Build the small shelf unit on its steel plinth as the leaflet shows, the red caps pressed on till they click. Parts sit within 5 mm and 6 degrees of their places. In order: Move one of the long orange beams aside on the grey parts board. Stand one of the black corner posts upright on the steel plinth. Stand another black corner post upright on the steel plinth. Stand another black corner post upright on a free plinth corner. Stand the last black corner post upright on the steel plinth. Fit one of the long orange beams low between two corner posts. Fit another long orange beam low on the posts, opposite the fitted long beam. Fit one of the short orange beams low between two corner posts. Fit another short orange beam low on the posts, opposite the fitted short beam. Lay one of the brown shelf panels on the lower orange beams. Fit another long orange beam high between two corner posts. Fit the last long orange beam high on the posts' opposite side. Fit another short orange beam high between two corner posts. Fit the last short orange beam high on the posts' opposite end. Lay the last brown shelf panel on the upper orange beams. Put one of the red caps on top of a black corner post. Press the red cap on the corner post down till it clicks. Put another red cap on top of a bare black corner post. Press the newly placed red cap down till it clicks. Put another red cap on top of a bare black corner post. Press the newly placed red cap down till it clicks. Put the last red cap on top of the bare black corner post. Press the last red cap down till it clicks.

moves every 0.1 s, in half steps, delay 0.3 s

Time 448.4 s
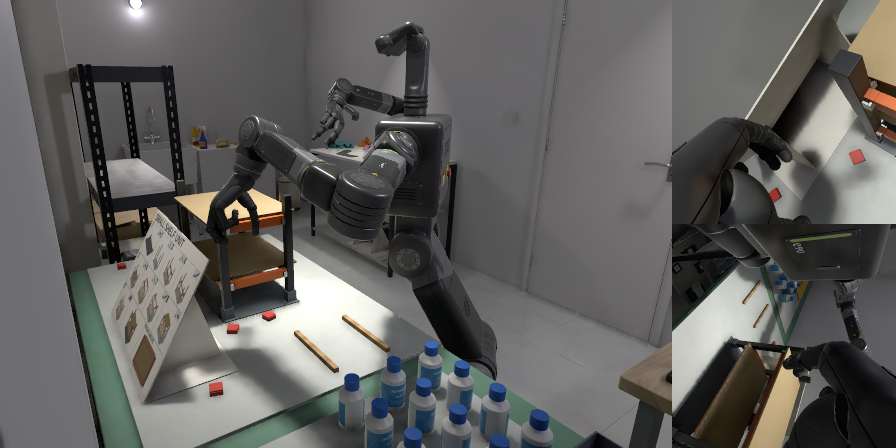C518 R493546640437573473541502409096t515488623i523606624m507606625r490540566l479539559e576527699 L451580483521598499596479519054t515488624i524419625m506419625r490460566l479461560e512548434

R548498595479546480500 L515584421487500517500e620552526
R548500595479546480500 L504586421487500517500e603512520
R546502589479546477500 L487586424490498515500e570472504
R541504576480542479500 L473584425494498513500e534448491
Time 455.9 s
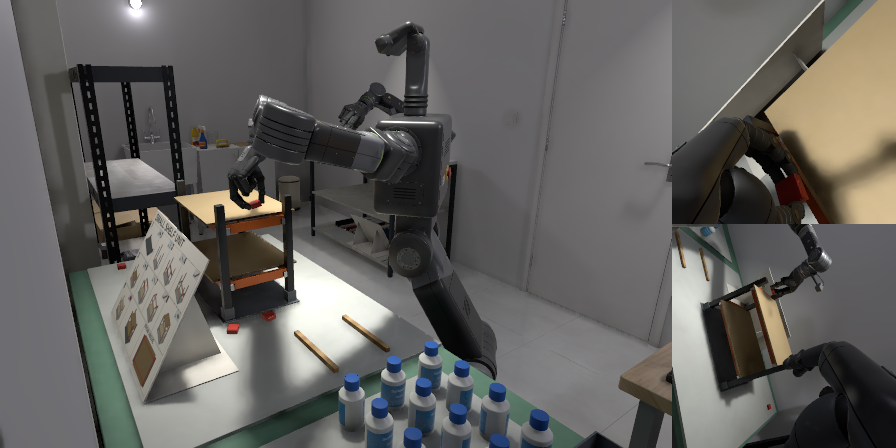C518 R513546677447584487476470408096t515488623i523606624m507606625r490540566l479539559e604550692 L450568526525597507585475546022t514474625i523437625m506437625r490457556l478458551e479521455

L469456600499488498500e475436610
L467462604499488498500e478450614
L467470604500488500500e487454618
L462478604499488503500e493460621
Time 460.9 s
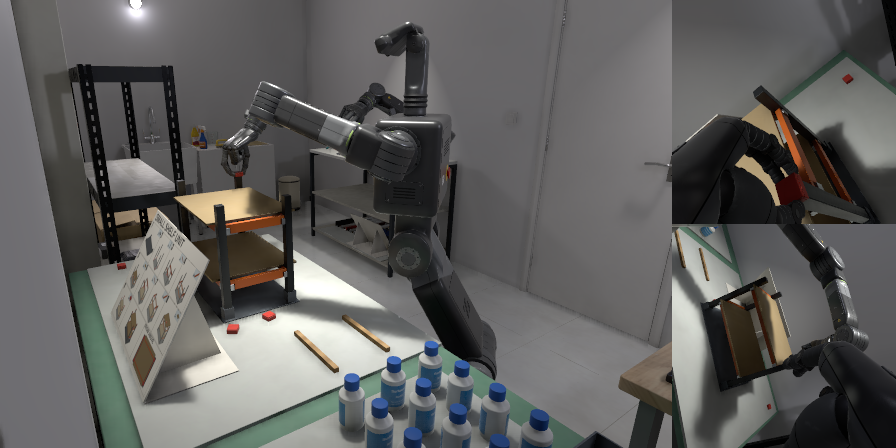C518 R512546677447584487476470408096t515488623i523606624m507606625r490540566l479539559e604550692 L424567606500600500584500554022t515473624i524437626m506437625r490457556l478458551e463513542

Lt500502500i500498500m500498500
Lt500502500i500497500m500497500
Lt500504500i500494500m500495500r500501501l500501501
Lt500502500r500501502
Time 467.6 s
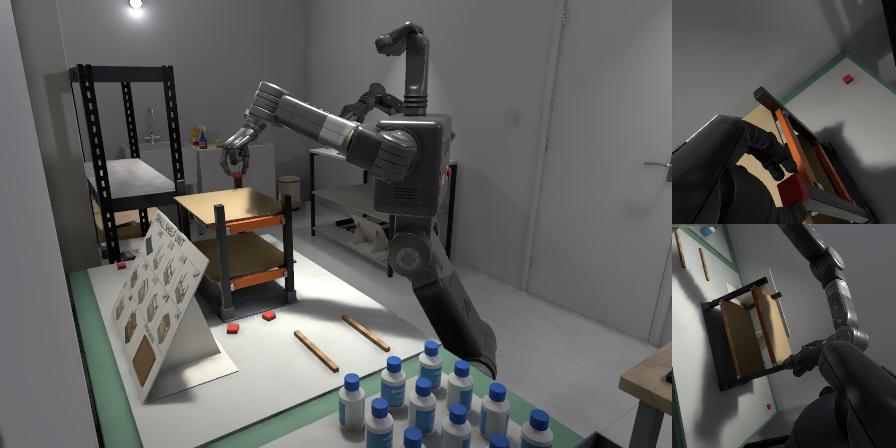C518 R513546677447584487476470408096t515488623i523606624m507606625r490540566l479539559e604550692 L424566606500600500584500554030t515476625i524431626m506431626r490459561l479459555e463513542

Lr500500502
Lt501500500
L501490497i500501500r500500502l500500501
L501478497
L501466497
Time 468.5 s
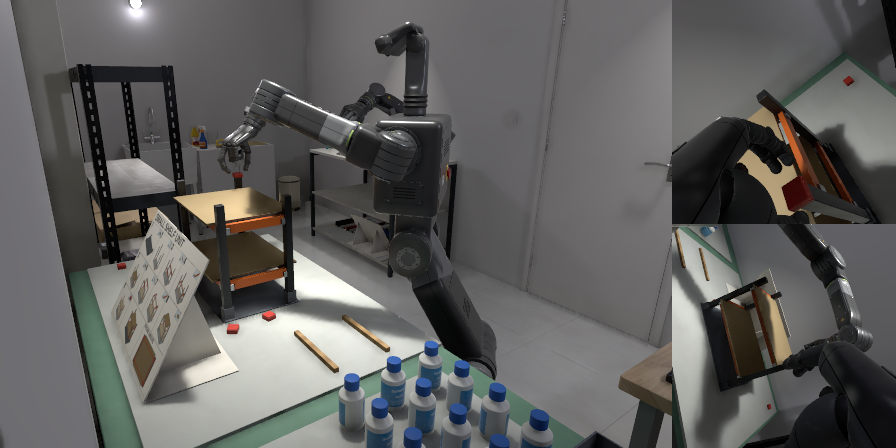C518 R512546677447584487476470408096t515488623i523606624m507606625r490540566l479539559e604550692 L424563606500600500584500554045t515483624i524424625m507423626r490460566l479461559e464511542

L502470496
hold
L501498497
hold
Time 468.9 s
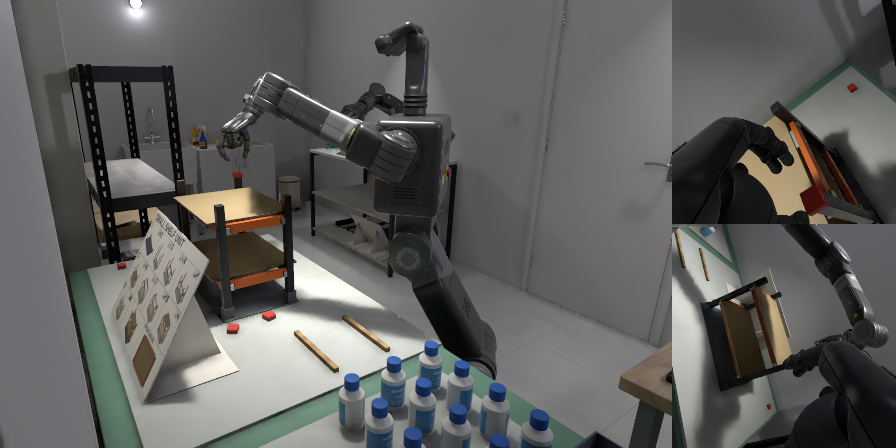C518 R512546677447584487476470408096t515488623i523606624m507606625r490540566l479539559e604550692 L424553606500600500584500554045t515483624i524424625m507423626r490460566l479461559e466507543

L501498497 B500500501
B497500508
B492499522
B485498539
B480498554
B476497564
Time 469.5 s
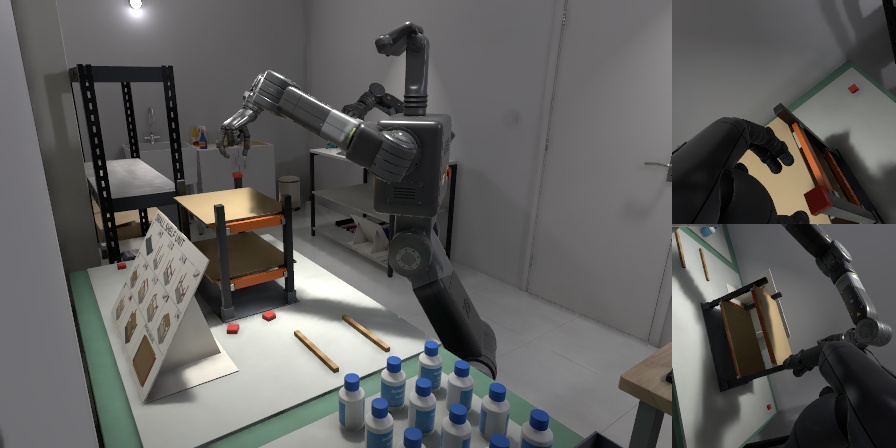C518 R512546677447584486476470408096t515488623i523606624m507606625r490540566l479539559e603550692 L424552605500600500584500555045t515483624i524424625m507423626r490460566l479461559e466506542

B474496571
B472496574
B473496574
B475497567
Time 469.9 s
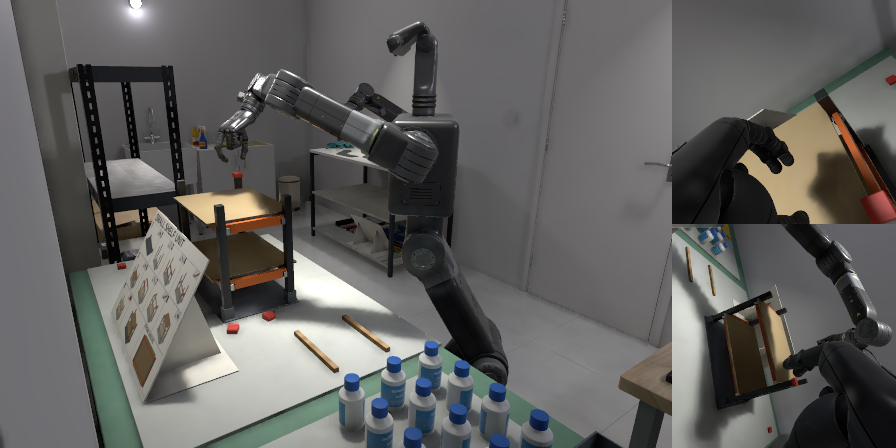C518 R504546668449584479489470405096t515488623i523606624m507606625r490540566l479539559e593551696 L427552585500600500575500566045t515483624i524424625m507423626r490460566l479461559e478506528

B479497558
B483498547
B489499531
B494500515
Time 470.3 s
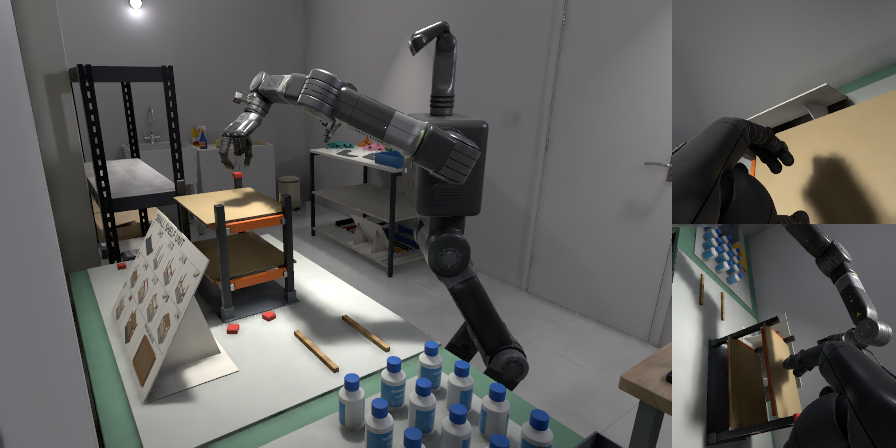C518 R495546654455584469509470405096t515488623i523606624m507606625r490540566l479539559e576550700 L437552557500600500560500580045t515483624i524424625m507423626r490460566l479461559e498506512

hold
hold
hold
hold
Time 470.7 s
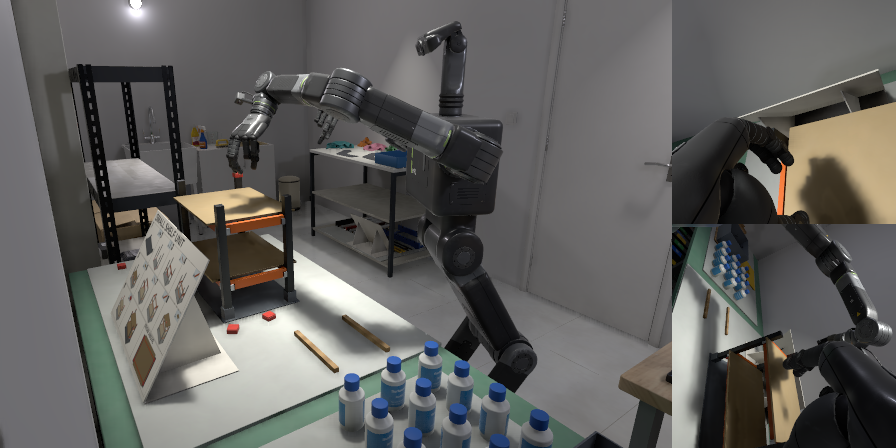C518 R492546647458584465518470406096t515488623i523606624m507606625r490540566l479539559e567550700 L443552545500600500552500585045t515483624i524424625m507423626r490460566l479461559e508506506

hold
L522510463505512492500t500502500i500497500m500498500
L538524428510526485500t500504500i500495500m500496500
L546540402511532484500m500496500
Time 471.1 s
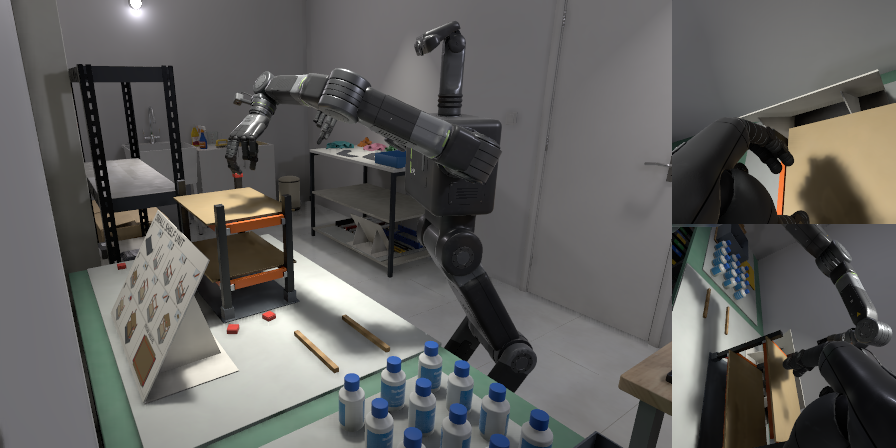C518 R491546647458584465518470406096t515488623i523606624m507606625r490540566l479539559e567550700 L443552544500600500552500585045t515483624i524424625m507423626r490460566l479461559e508506506

L547550399510532489500t500503500
L544558406509530495500
L538560412511532498500
L533570415511536498500
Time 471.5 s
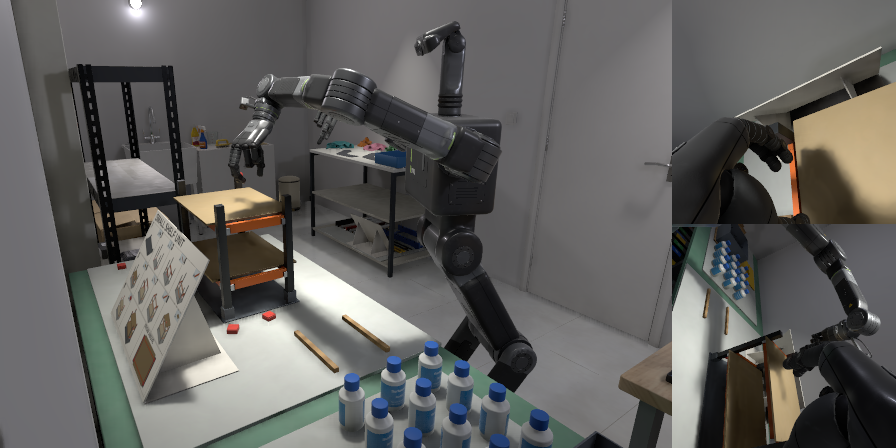C518 R491546647458584465518470406096t515488623i523606624m507606625r490540566l479539559e567550700 L449557533508600504563492577052t515486624i524420625m507420626r490460566l479461559e511507488

L526576415510538501500
L513584420510542505500
L500590426510544508500
L486596438510544508500
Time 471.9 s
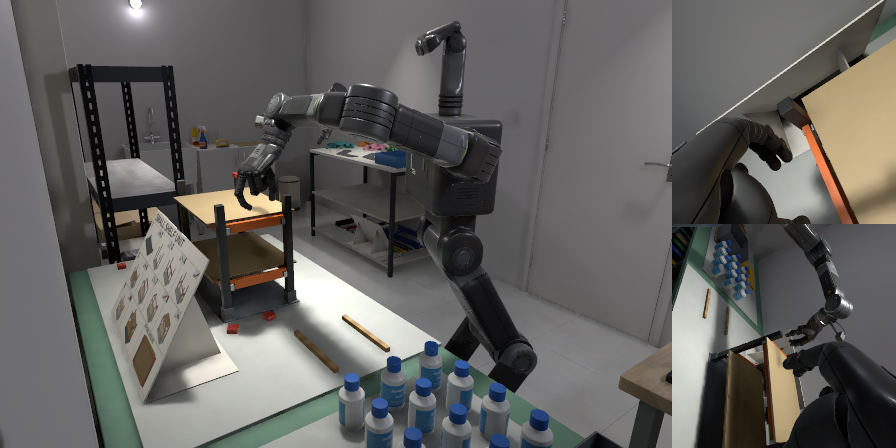C518 R491546647458584465518470406096t515488623i523606624m507606625r490540566l479539559e567550700 L457569515512599508579486560054t515488624i524419625m507419626r490460566l479461559e520515463

L474600453508544509500
L462600467504542511500e514556480
L452602478501538513500e496550498
L446600488499532514500e479546512
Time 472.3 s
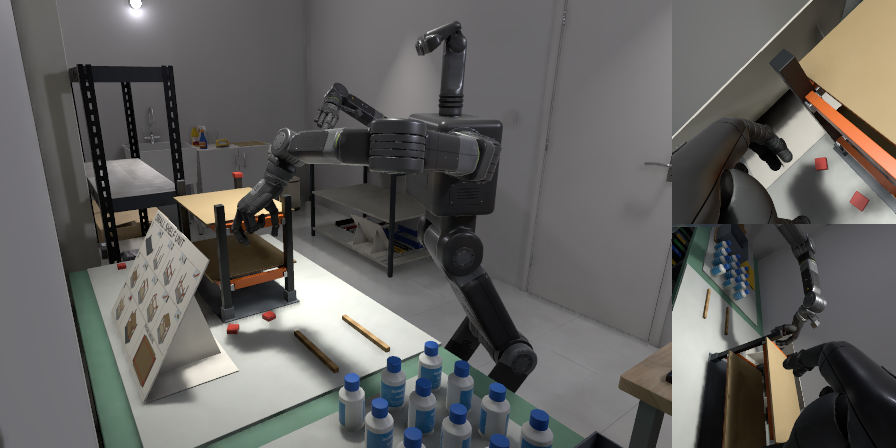C518 R492546647458584465518470406096t515488623i523606624m507606625r490540566l479539559e567550700 L457588501511599511594486532054t515488624i524419625m507419626r490460566l479461559e530528446

L445602494496526512500
L451602499488516512500
L459594501481508511500
L474562504485502507500
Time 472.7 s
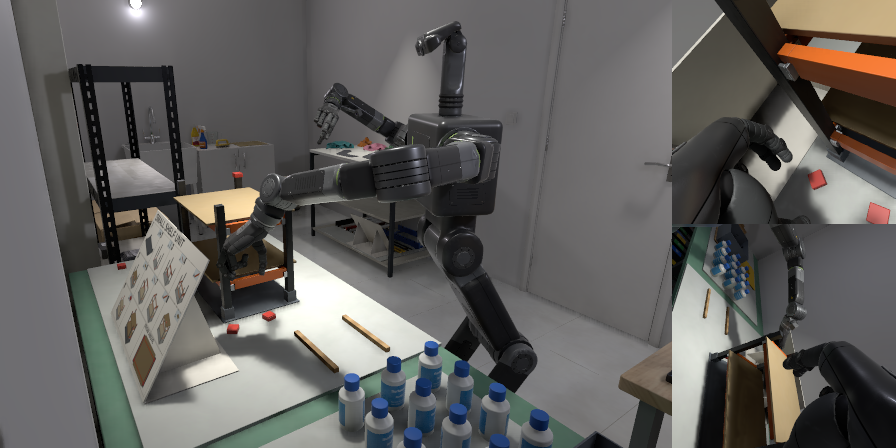C518 R492546647458584465518470406096t515488623i523606624m507606625r490540566l479539559e567551700 L448609496506599510600493506054t515488624i524419625m507419626r490460566l479461559e530538445

hold
L497500499
hold
hold
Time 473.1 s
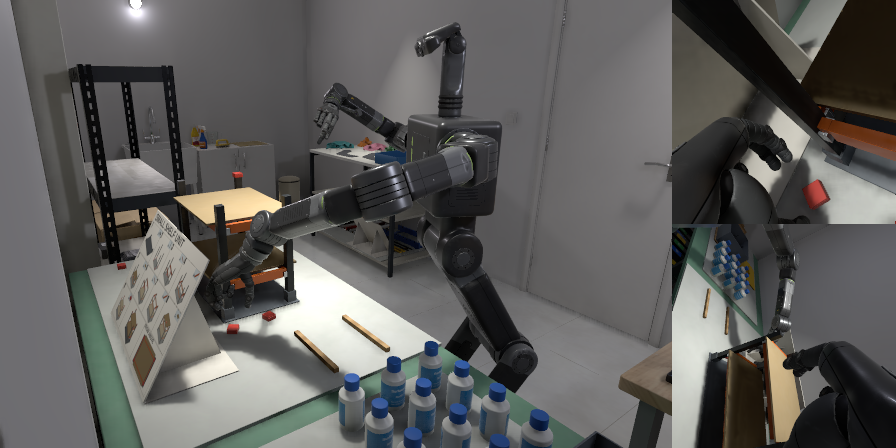C518 R491546647458584465518470406096t515488623i523606624m507606625r490540566l479539559e567551700 L440627496501600501600499497054t515488624i524419625m507419626r490460566l479461559e523547452

L499534498499500503500t500494500i500505500m500505499
L496568498499498503500
L499574498i500505500m500505500
L499550498t500496500i500505500m500504500
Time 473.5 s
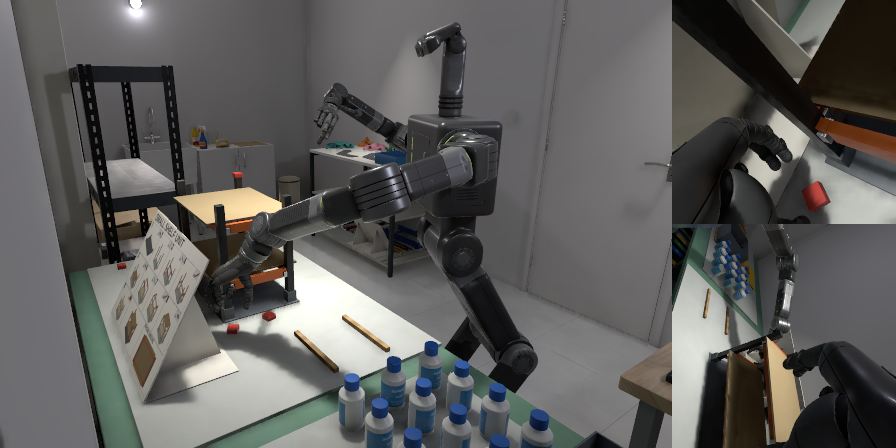C518 R492546647458584465518470406096t515488623i523606624m507606625r490540566l479539559e567551700 L440627496500600500600500498054t515488624i524419625m507419626r490460566l479461559e523548452

L501528497t500497500i500505500m500504500
L502516499t500497500i500504500m500505500
L502508499t500497500i500504500m500504500
L502502499t500496500i500504500m500504500
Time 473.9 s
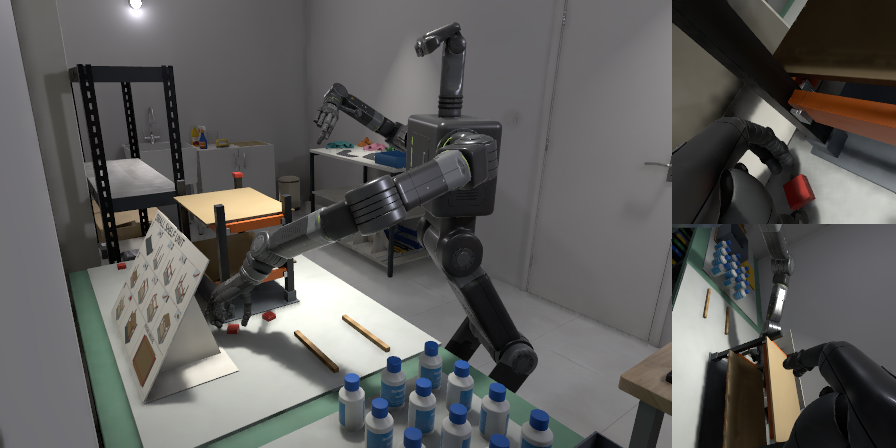C518 R491546647458584465518470406096t515488623i523606624m507606625r490540566l479539559e567551700 L439638496500600500600500499043t515482624i524424625m506424625r490460566l479461559e522555455

Li500504500m500504500
Lt500496500i500504500m500504500
Lt500496500i500504500m500504500
Lt500496500i500504500m500504500
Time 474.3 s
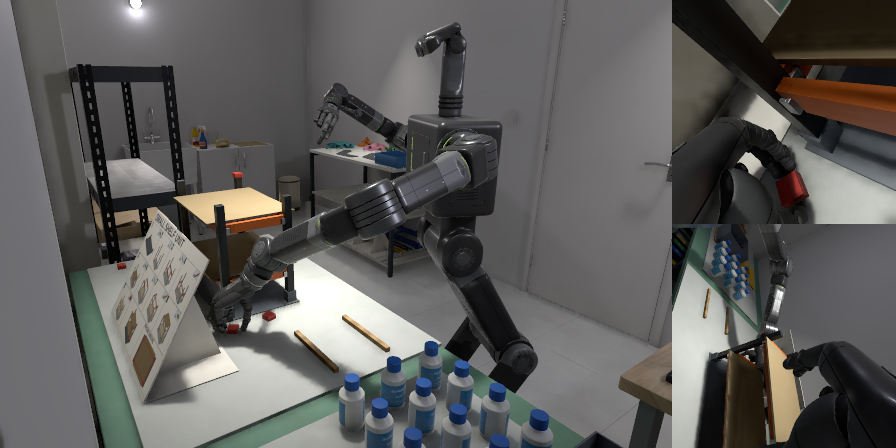C518 R492546647458584465518470406096t515488623i523606624m507606625r490540566l479539559e567551700 L439642496499600500600501499033t515479624i524431625m506430625r490460566l479461559e521556456

Lt500496500i500504500m500504500
Lt499500500i500505500m500505500
Lt500497500i499501500m500501500
Lt500492498i499502499m500502499r500500498l500500498
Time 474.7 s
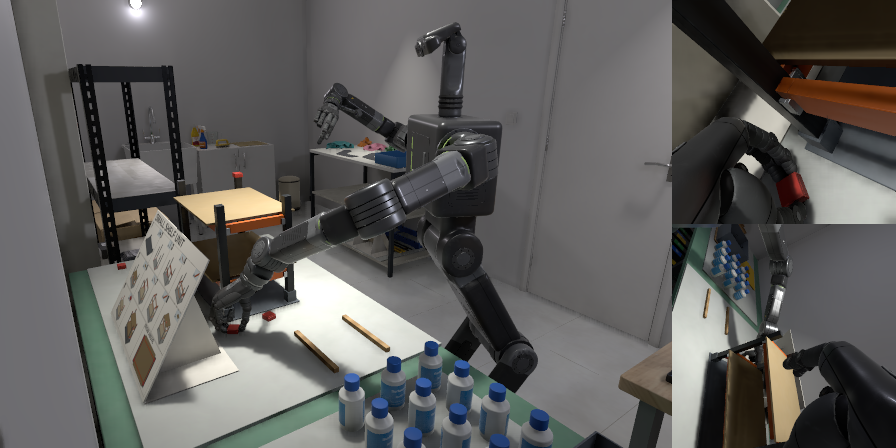C518 R492546647458584465518470406096t515488623i523606624m507606625r490540566l479539559e567551700 L439642496499600500600501499024t515475624i524436625m506435625r490460566l479461559e521556456

Lt501487497i499502499m500502498r500500497l501500497
hold
Li499506498m499506498r500500497l501499497
L501494497r500500497
L501488497l500500498
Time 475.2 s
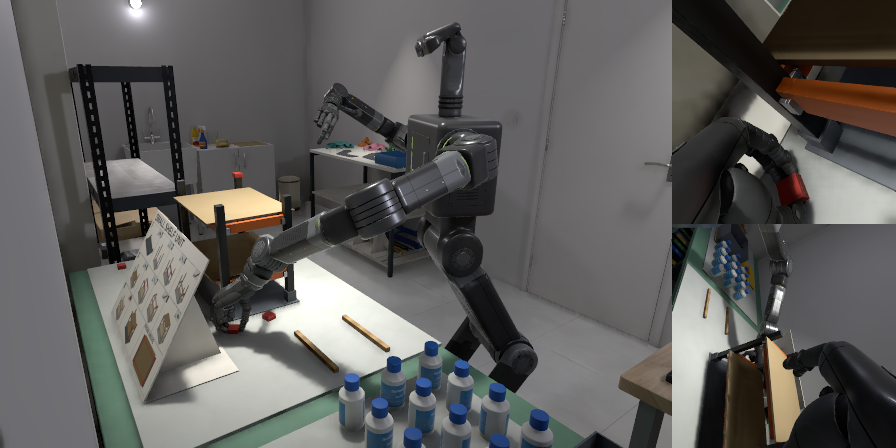C518 R491546647458584465518470406096t515488623i523606624m507606625r490540566l479539559e567551700 L439642496499600500600501499022t515474624i524436625m507436625r491460564l479461558e521556456

L502474499r499500497l500500498
L502462499
L502444499504502502500i500505499m500505498r500499497l500499498
L502426496510504508500
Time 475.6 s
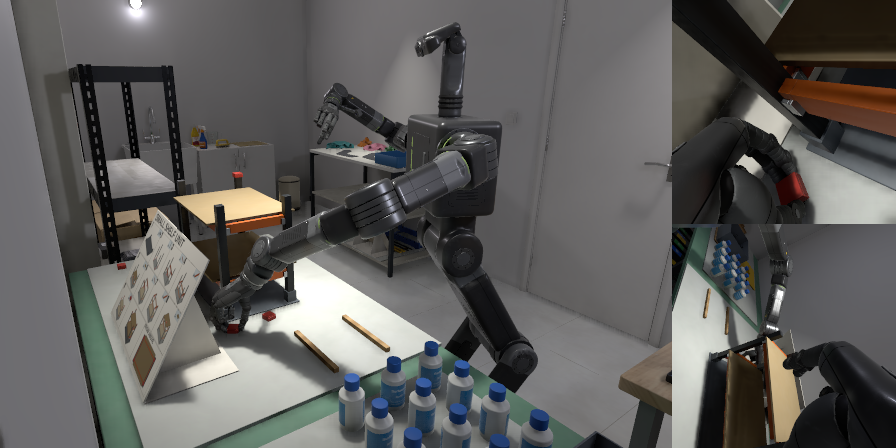C518 R491546647458584465518470406096t515488623i523606624m507606625r490540566l479539559e567551700 L439641496499600500600501499022t515473624i523437625m506437625r491460560l479460555e521556456

L504408495513502511500
L506392494511498510500r499499499l500499499
L507382496505490504500e522442478
Re504498500 L510380497502484499500e513438487
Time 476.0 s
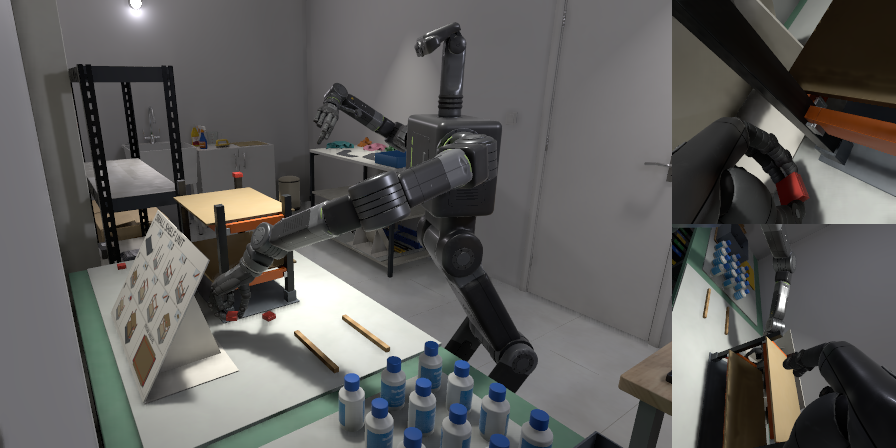C518 R491546647458584465518470406096t515488623i523606624m507606625r490540566l479539559e567551700 L439631496497600503600503498022t515473624i524437625m506437625r490459557l479460552e524551452

L507380500500478496500r500499499l500499499e505434497
L511386503496472493500e497442507
L504376511493468492500
L500378519492466491500
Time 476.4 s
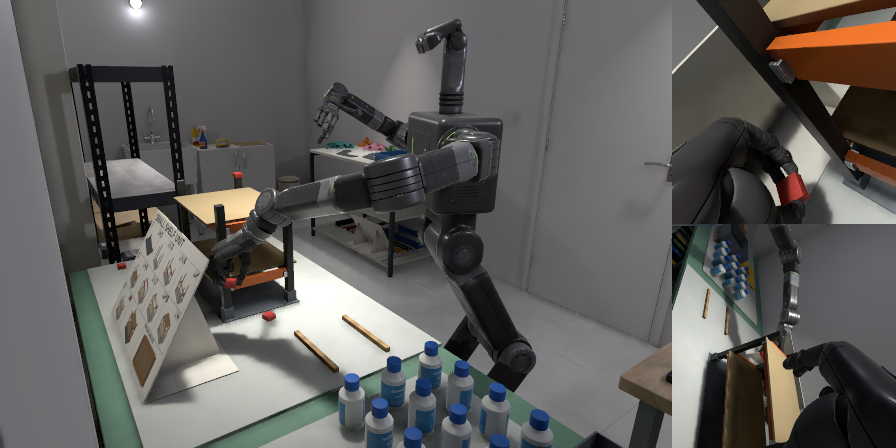C518 R492545647458584465518470406096t515488623i523606624m507606625r490540566l479539559e568549700 L440607495492599507600508504022t515473624i524437625m506437625r490458557l478459552e529540446

L490386530491464489500
L478392541492462491500
L469406549496464493500
L466428548498470497500
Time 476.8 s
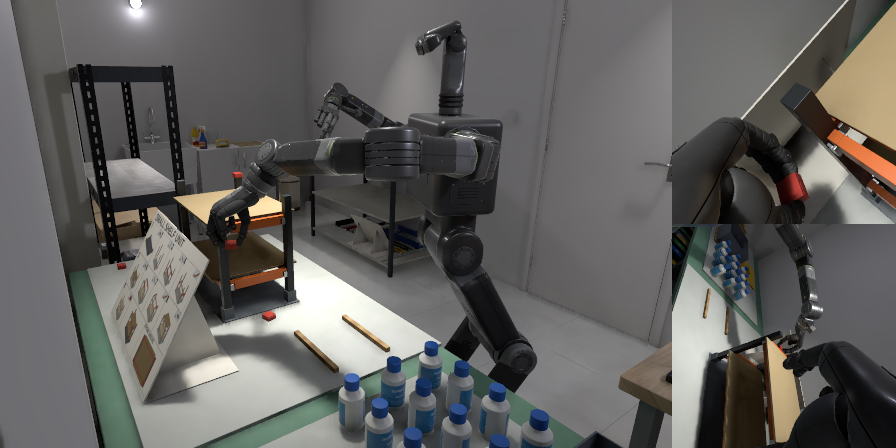C518 R492546647458584465518470406096t515488623i523606624m507606625r490540566l479539559e567551700 L441584497496600502597503525022t515473624i524437625m506437625r490458556l478458551e527528450

L472454538500478500500
L479480527503486501500
L487496513504492502500
hold
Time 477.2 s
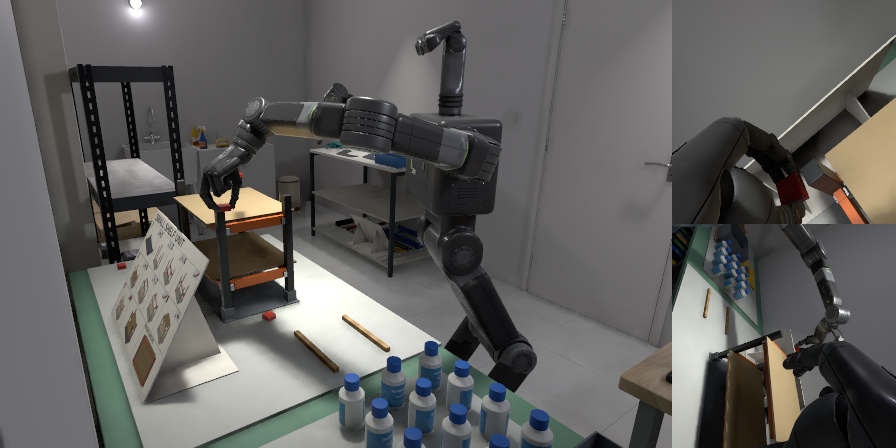C518 R491546647458584465518470406096t515488623i523606624m507606625r490540566l479539559e567551700 L436565506501600499588500547022t515473624i524437625m506437625r490458556l478458551e517518465

hold
hold
hold
hold
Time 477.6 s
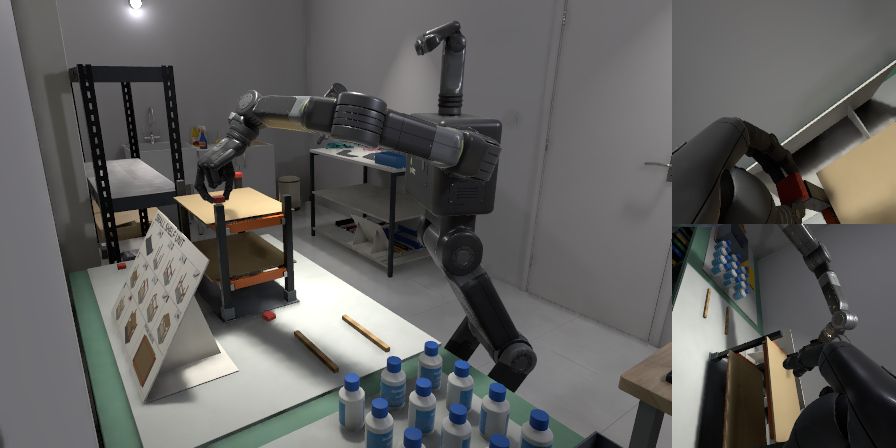C518 R491546647458584465518470406096t515488623i523606624m507606625r490540566l479539559e567551700 L432563510500600500585500553022t515473624i524437625m506437625r490458556l478458551e514517471

hold
hold
L501498497499500498500
L497500499497500490500
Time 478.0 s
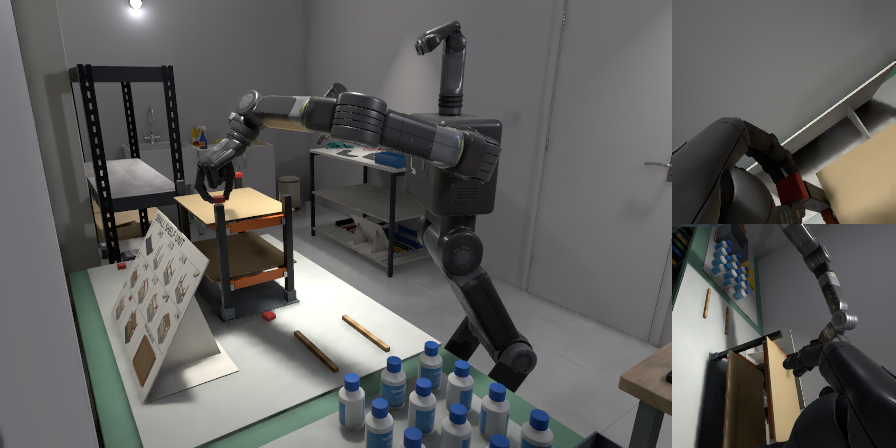C518 R491546647458584465518470406096t515488623i523606624m507606625r490540566l479539559e567551700 L432563510500600500585500553022t515473624i524437625m506437625r490458556l478458551e514517471

L492500502495498480500
L490502506493498474500
L491502505493500474500
L497506502495500484500
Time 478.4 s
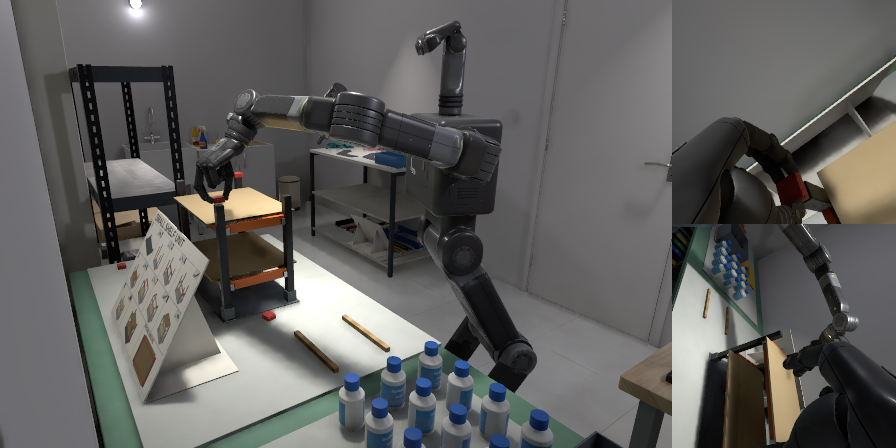C518 R492546647458584465518470406096t515488623i523606624m507606625r490540566l479539559e567551700 L432563510504600499585497553022t515473624i524437625m506437625r490458556l478458551e513517472

L501508497499500494500
L508506493
L510502494
L510498497
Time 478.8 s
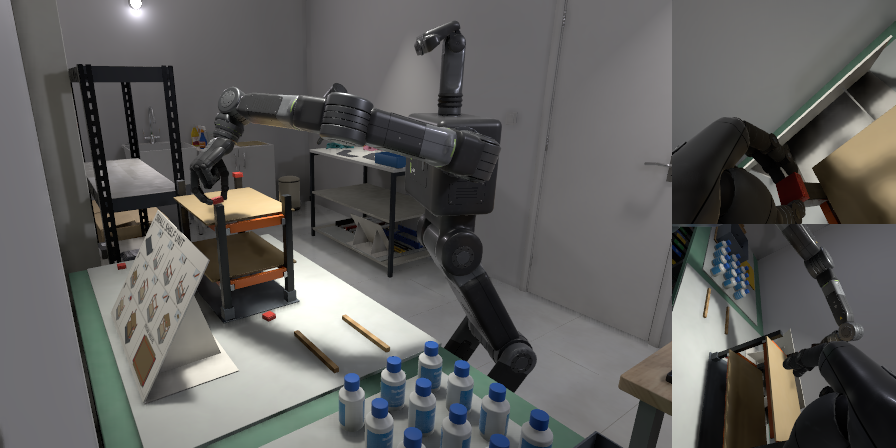C518 R491546647458584465518470406096t515488623i523606624m507606625r490540566l479539559e567551700 L431565511519598495583487554022t515473624i524437625m506437625r490458556l478458551e509517482

hold
L504498500501500509500
L505502497504500519500
L509504495507500526500
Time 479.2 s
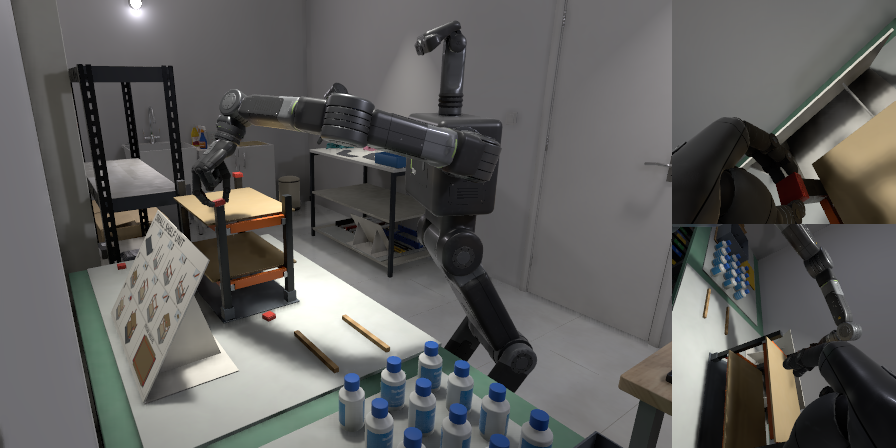C518 R491546647458584465518470406096t515488623i523606624m507606625r490540566l479539559e567551700 L432565511519598495583487554022t515473624i524437625m506437625r490458556l478458551e509518481

L510506494507500526500
L508504498504500519500
Lt500490498i499506498r500499500
hold
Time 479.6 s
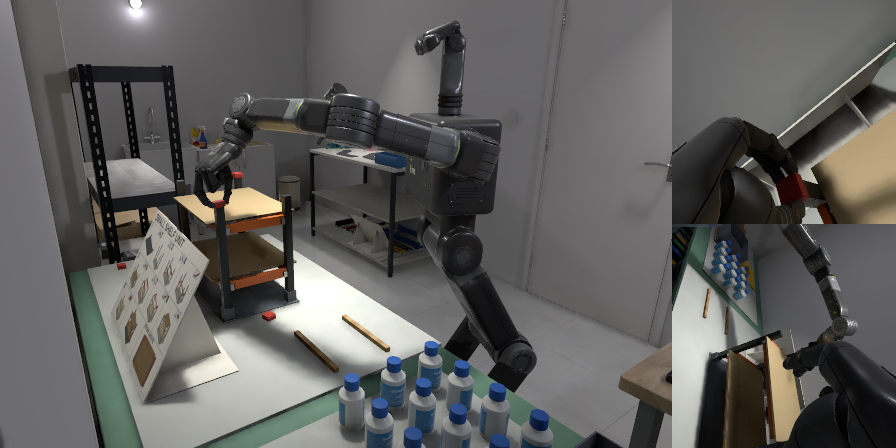C518 R491546647458584465518470406096t515488623i523606624m507606625r490540566l479539559e567551700 L432566511506600498584496554022t515473624i524437625m506437625r490458556l478458551e511518475

L502498499
hold
Lt500492498i499504499m500504499
Lt500497500i500501500m500501500
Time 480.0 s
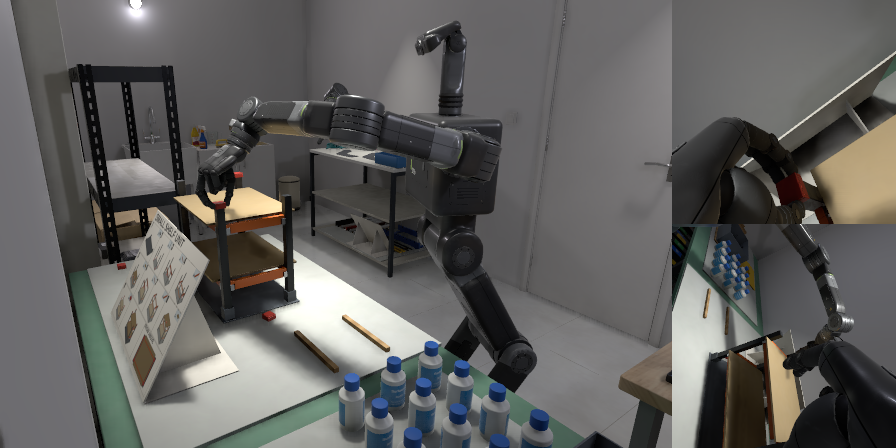C518 R491546647458584465518470406096t515488623i523606624m507606625r490540566l479539559e567551700 L432567511500600499584500554022t515474624i524437625m506437625r490457556l478458551e513518471

Lt500501500i500499500m500499500
L502500499t500501500i500499500m500499500
Lt500502500i500498500m500498500
Lt500502500i500497500m500498500
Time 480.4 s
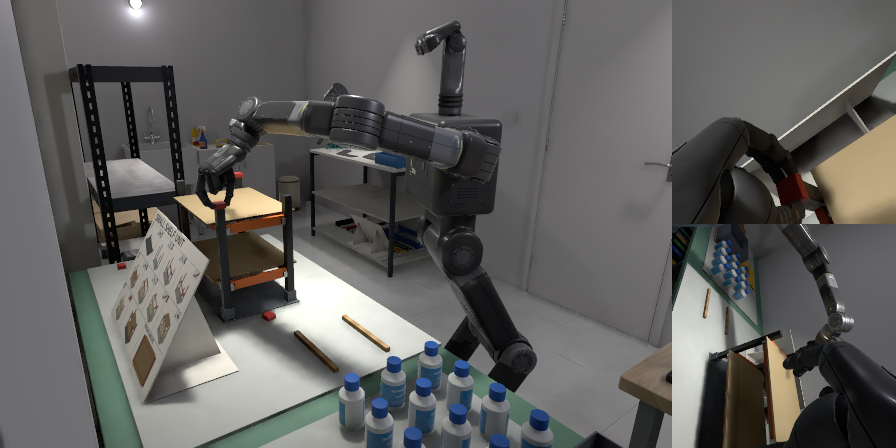C518 R491546647458584465518470406096t515488623i523606624m507606625r490540566l479539559e567551700 L432567511500600499584500554023t515474624i524437625m506436625r490457556l478458551e513518471

Lt500504500i500496500m500496500
Lt500501500i500496500m500496500r500502502l500501502
Li500497500r500503504
Lm500498500r500502507l501502506
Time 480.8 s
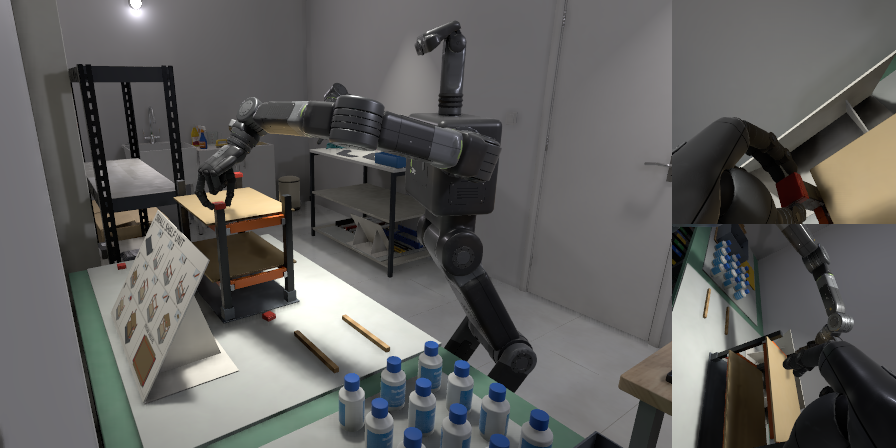C518 R491546647458584465518470406096t515488623i523606624m507606625r490540566l479539559e567551700 L432567511500600499584500554028t515477625i524434625m506434625r490457556l478458551e513518471

L501496497i500499500l501501503
L501490497r500500504l501502504
L502484499r500500502l501501503
L502480499r500500502
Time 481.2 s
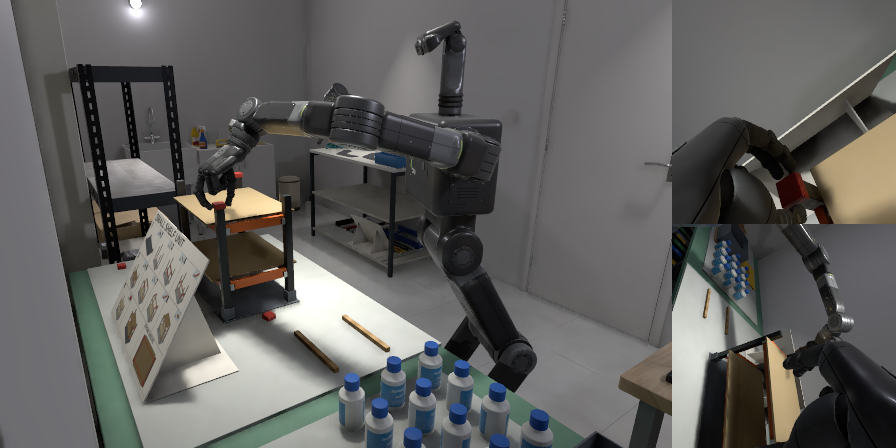C518 R491546647458584465518470406096t515488623i523606624m507606625r490540566l479539559e567551700 L432567511501600499584500554032t515477625i524430625m506430625r490460561l478460555e513518471

L500480496r500500502l500500502
L492484491
L485490486
L481496484
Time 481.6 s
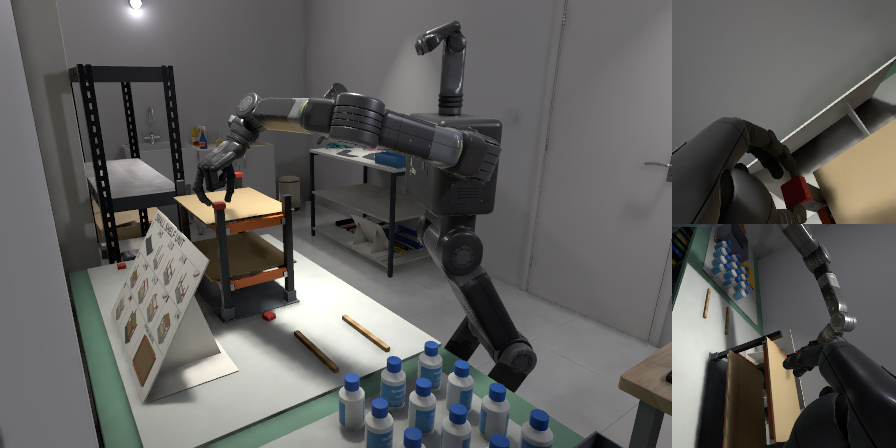C518 R491546647458584465518470406096t515488623i523606624m507606625r490540566l479539559e567551700 L432564511500600499584500554033t515477625i524430625m506430625r490460565l479461558e513517472

L482502485
L489508490
L498514497
L502514499
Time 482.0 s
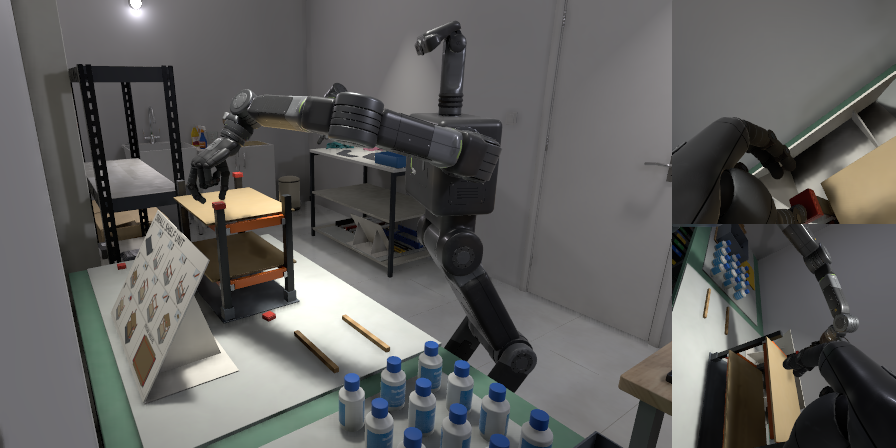C518 R491546647458584465518470406096t515488623i523606624m507606625r490540566l479539559e567551700 L429563508501600499584500554033t515477625i524430625m506430625r490460566l479461559e513517473

L503516498
L501522497t501500500
L500524496
L500524496
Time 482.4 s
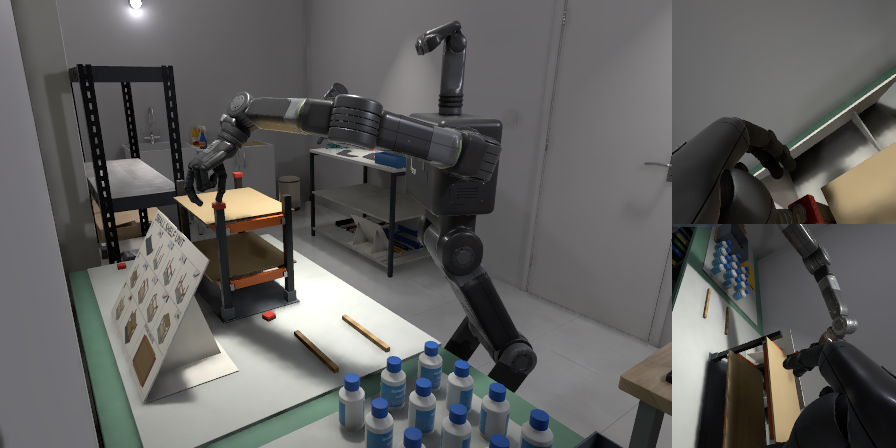C518 R492546647458584465518470406096t515488623i523606624m507606625r490540566l479539559e567551700 L428564508500600499584500554032t514477624i524430625m506430625r490460566l479461559e512518473

L500522496
L500514496t501502501
L500504496t501503501
L501498497
L504492502
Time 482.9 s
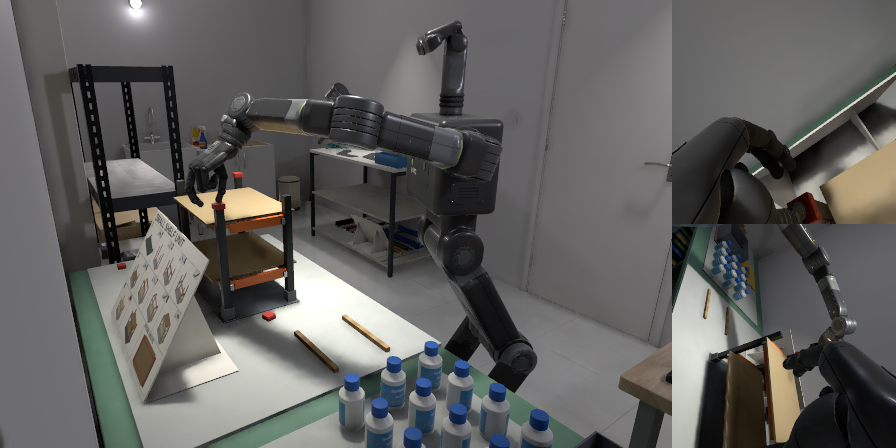C518 R492546647458584465518470406096t515488623i523606624m507606625r490540566l479539559e567551700 L428564508500600500584500554030t515475624i524430625m506430625r490460566l479461559e512518473

L514490508
L522492510t500501500
L524498509t499499500
L520504506
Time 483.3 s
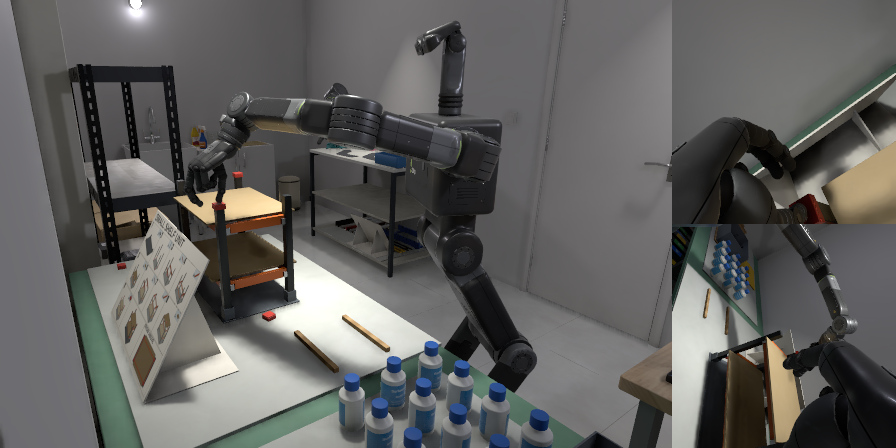C518 R491546647458584465518470406096t515488623i523606624m507606625r490540566l479539559e567551700 L428564508501600499584499554033t516477625i524430625m506430625r490460566l479461559e512518473

L512510504
L505516501
L502520499
L501518497
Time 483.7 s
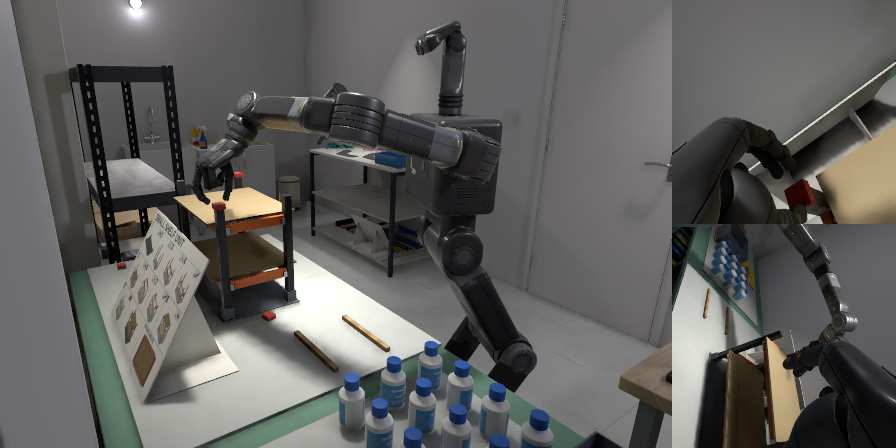C518 R492546647458584465518470406096t515488623i523606624m507606625r490540566l479539559e567551700 L432564510500600499584500554032t515477625i524430625m506430625r490460566l479461559e513517472

L501510497
hold
L503498498
hold
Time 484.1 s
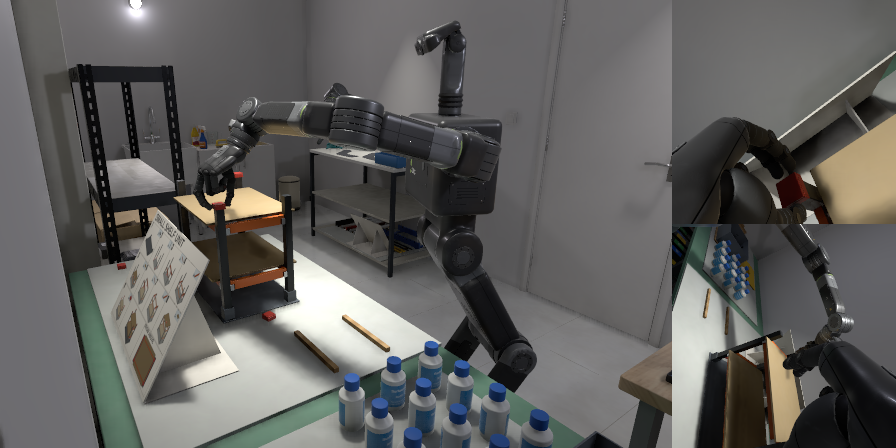C518 R491546647458584465518470406096t515488623i523606624m507606625r490540566l479539559e567551700 L432568511501600499584500554032t515477625i524430625m506430625r490460566l479461559e513518471

hold
Lt500494500i500505500m500505500
hold
Lt500494500i500505500m500505500
Lt500501500i500505500m500505500
Lt500497499i500501499m500501499
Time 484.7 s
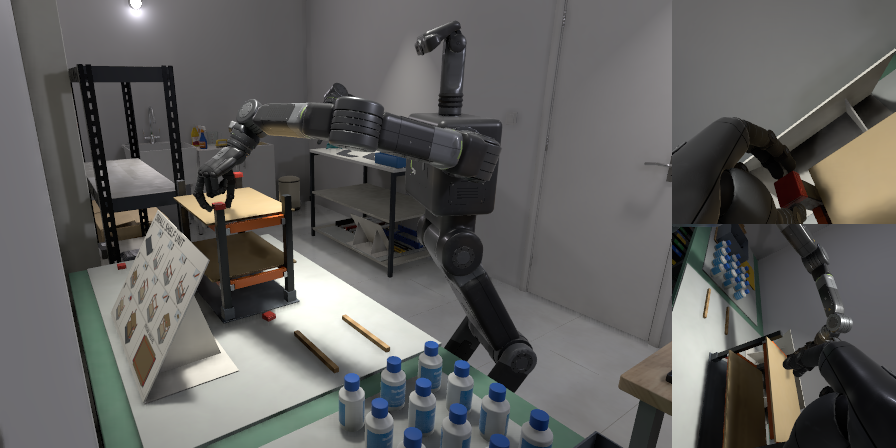C518 R491546647458584465518470406096t515488623i523606624m507606625r490540566l479539559e567551700 L432568511501600499584500554030t515476625i524431625m506431625r490460566l479461559e513519471

Lt501492498i499502499m500502499r500500498l500500499
Lr500500497l501500497
hold
L502496499i500503500m500503499r500500497l501500497
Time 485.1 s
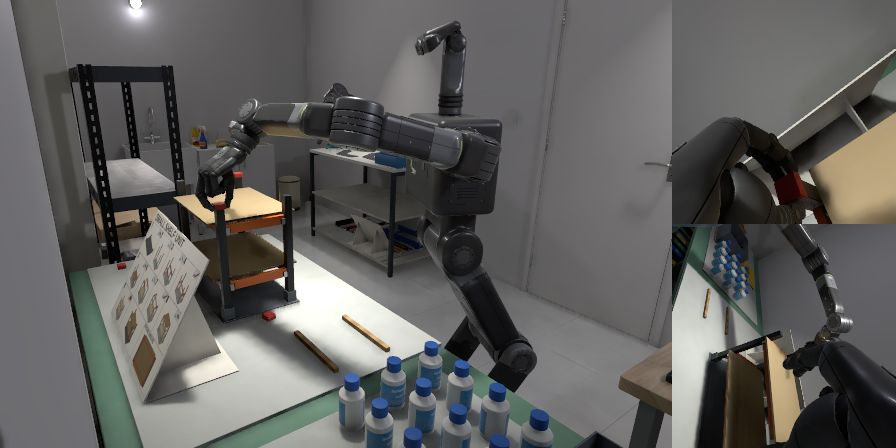C518 R491546647458584465518470406096t515488623i523606624m507606625r490540566l479539559e567551700 L432568511500600499584500554024t515474625i524436626m506435626r490460566l479461559e513519471

L502492499r500500497
L501490497l500499498
hold
Lr500499498l500499499
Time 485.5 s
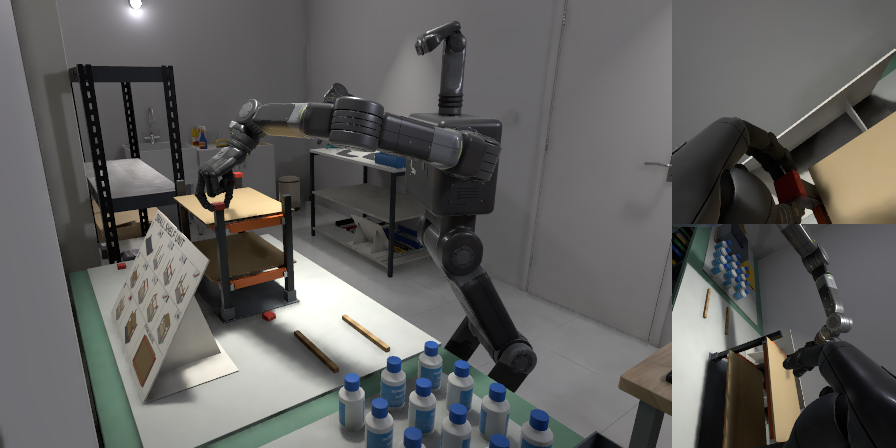C518 R491546647458584465518470406096t515488623i523606624m507606625r490540566l479539559e567551700 L432568511501600499584500554023t515472624i524434625m506434626r490460563l479461556e513519471

L503492498
hold
Lt500495499i499502499m500502499
Lt500498500i500501500m500501500
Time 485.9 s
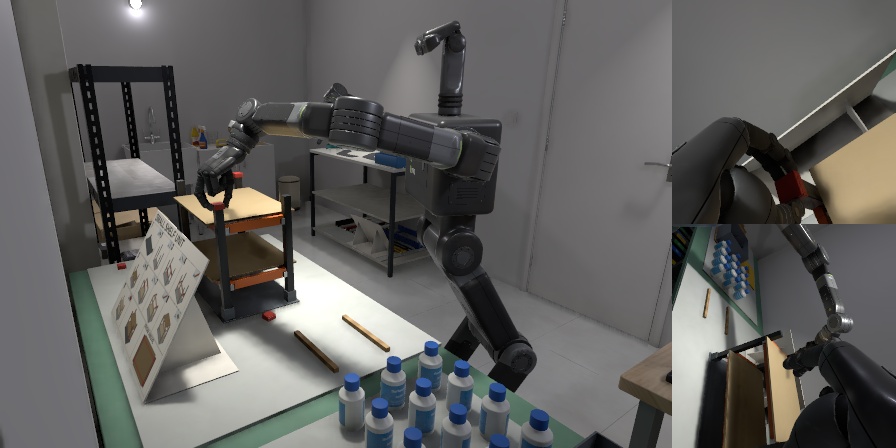C518 R491546647458584465518470406096t515488623i523606624m507606625r490540566l479539559e567551700 L432568511501600499584500554023t515472625i524435626m506434626r490459560l479460554e513518471

L503492498t500501500i500499500m500499500r500500501
Lt500501500i500498500m500498500
Lt500502500i500498500m500498500
Lt500502500i500497500m500497500
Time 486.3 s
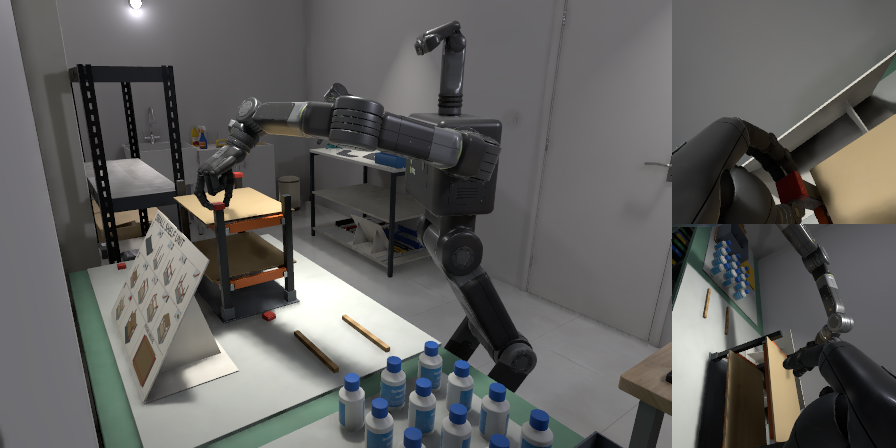C518 R491546647458584465518470406096t515488623i523606624m507606625r490540566l479539559e567551700 L432567511500600499584500554024t515473625i524434626m507434626r490459559l479460554e513518471

Lt500505500i500494500m500495500l500500501
Lt500508500i500491500m500492500r500500502l500500502
L502500499r500501504
Lr500501505l500500502
